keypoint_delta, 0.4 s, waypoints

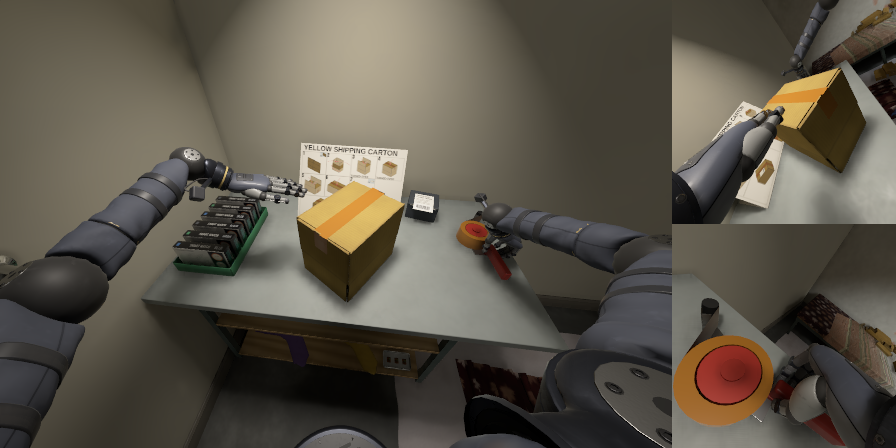R 546 584 533, -2 99 15, 100 0 10, 19, tips 12 24 125, 20 60 126, 1 58 123, -12 56 120, -27 55 109. L -178 390 494, 26 96 8, -92 28 -26, 30, tips 55 -104 74, 27 -144 97, 5 -153 102, -18 -145 98, -40 -125 83. Base. Head -19 41. Camera 1397, 0 66 75, 100 0 0

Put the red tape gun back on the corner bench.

R500500501479500497520500501t502490499i500517500m500514501r499517501l500519501 L500500500t499500500i500500500m500500500r500500500l500500501 B500500500
